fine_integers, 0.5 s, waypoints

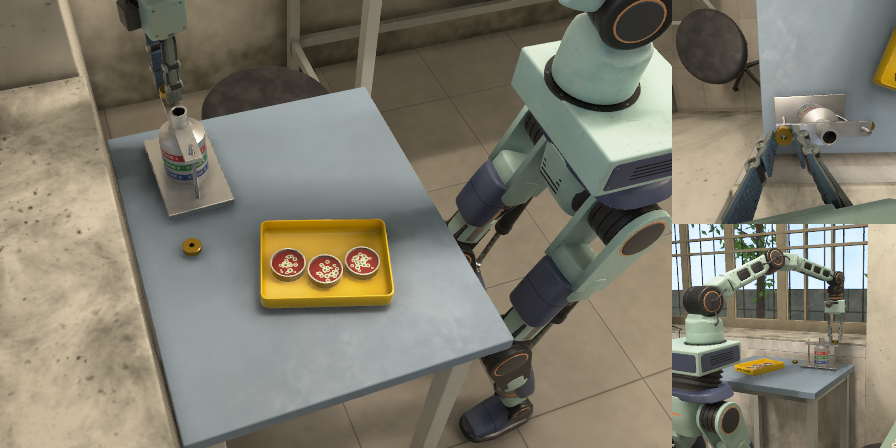R 659 -240 149, 0 0 -100, -28 96 0, 28. Base. Camera 733 699 929, -24 -58 -78, -95 32 5
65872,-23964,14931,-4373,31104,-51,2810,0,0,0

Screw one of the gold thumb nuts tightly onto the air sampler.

65860,-23947,14938,-64,31362,-168,2028,-12,6,0
